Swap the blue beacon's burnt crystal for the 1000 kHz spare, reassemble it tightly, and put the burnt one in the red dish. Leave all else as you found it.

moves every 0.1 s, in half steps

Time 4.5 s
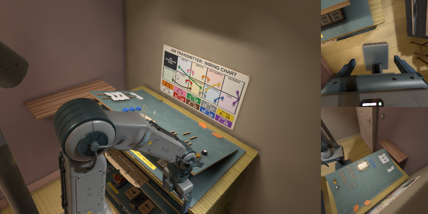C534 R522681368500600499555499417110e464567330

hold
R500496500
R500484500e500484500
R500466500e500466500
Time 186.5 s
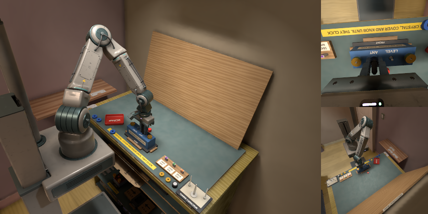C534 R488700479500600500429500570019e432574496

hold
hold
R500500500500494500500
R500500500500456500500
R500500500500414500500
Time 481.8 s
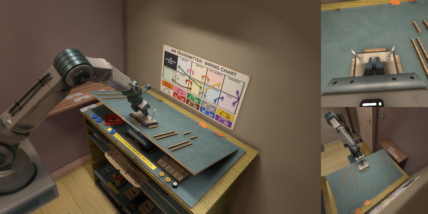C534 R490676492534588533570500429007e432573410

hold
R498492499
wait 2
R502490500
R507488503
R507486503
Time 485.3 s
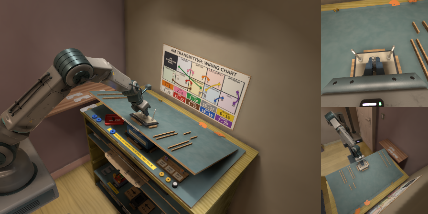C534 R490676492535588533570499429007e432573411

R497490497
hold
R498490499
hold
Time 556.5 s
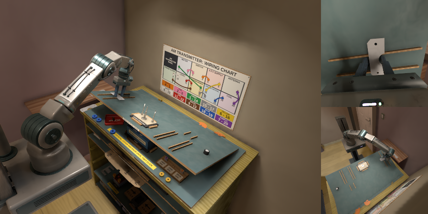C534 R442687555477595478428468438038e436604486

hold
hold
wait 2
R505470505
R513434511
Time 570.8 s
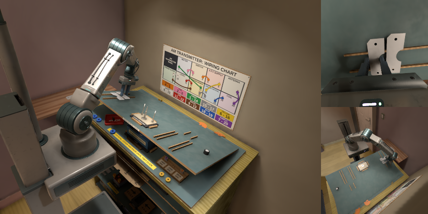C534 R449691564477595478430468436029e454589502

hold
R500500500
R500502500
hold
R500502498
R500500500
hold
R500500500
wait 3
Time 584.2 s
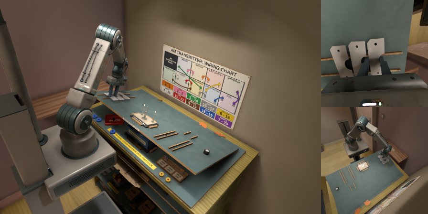C534 R433683546477595478432468434029e444570491

hold
R500500500
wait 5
R500500500500500500510
R500500500500500500508
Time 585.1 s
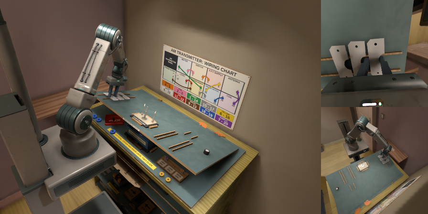C534 R433683546477595478432468434031e444570491

hold
hold
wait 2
R508470506
R511444514500498500514
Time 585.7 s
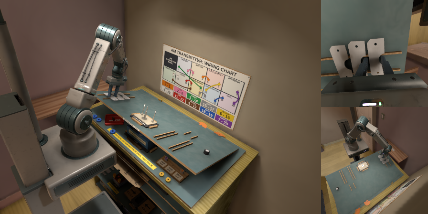C534 R433681546477595478432468434037e444570490

R495442522502490500500
R468460528503480497500
R434472544505462495500
R409474558509444494500
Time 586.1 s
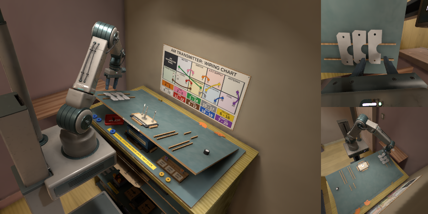C534 R428672552482596477441471425051e440569491

R386478574513428493500
R370480586517420494500
R356482594519412495500e427552558
R352482597520408499500
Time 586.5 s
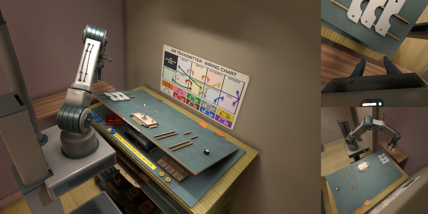C534 R402667570498598482490482402051e426576501

R354484596519410502500
R360488593517414504500
R371492582516424507500
R391492571514434507500
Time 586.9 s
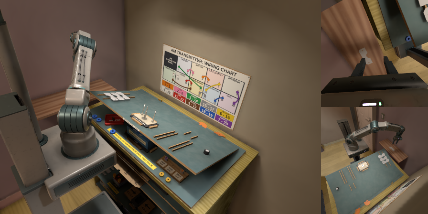C534 R373665589503600495549494413051e408592512

R422494551510452506500
R448500533507468504500
R476512518505484503500
R494526508
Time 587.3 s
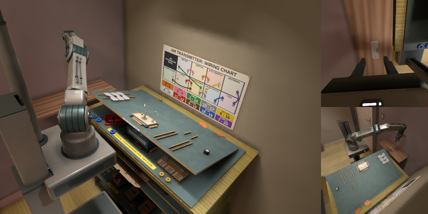C534 R361665597500600500569500428051e397605516

R500550502
R502570500
R502590500
R500600500
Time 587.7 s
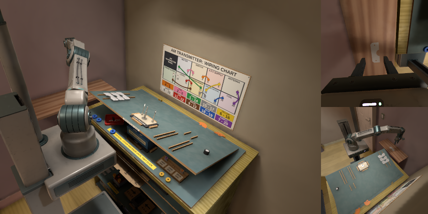C534 R361678597500600500570500428051e399608518

R500606502
R500604500e506550517
R500594500
R502582500
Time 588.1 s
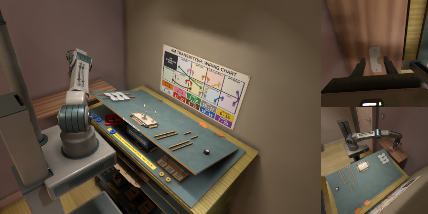C534 R361700597500600500570500428051e399618521

R500560500
R500540500
R500518500
R500506500
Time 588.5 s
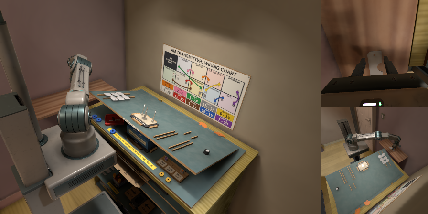C534 R361709597500600500570500428051e399623522

hold
hold
R502506500
R502512500500498500500
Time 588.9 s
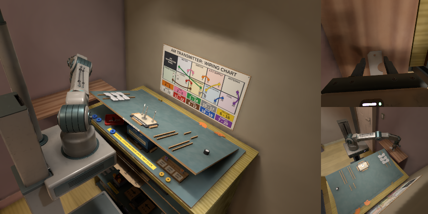C534 R361709597500600500570500428051e399623522

R501516498
R500512500
hold
hold
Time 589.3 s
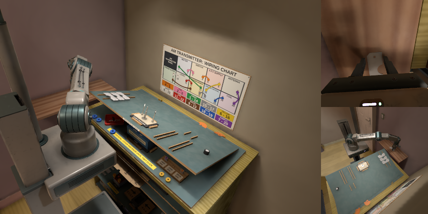C534 R361712597500600500570500429051e398625522

R501500498
hold
hold
hold
R500502500
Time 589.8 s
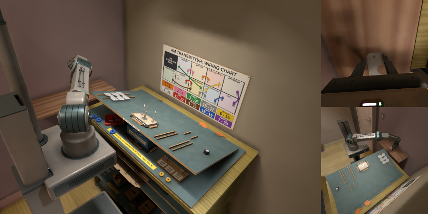C534 R361712596500600500570500429051e399624522

R500504500
R500506500
R500506500
R500506500
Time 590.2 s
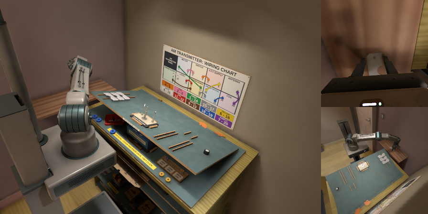C534 R361713597500600500570500429051e398625522

R500500500
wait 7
R500498500
hold
hold
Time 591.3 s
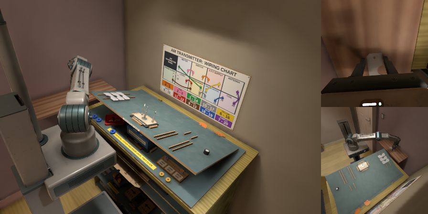C534 R361713597500600500570500429051e398625522

hold
R500500500500500500487
hold
hold
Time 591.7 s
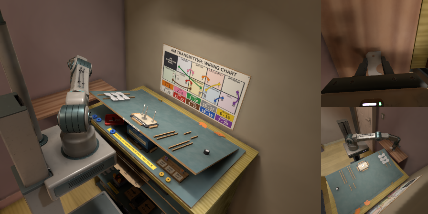C534 R361713596500600500570500429038e398625522

R499504502
hold
hold
hold
hold
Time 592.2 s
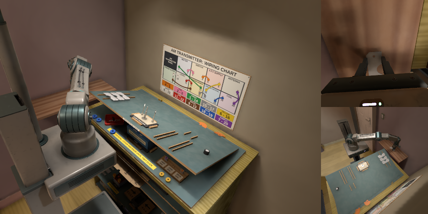C534 R361712597500600500570500429038e398625522

R502496500500500500516
hold
R500496502500502500500
R501498504
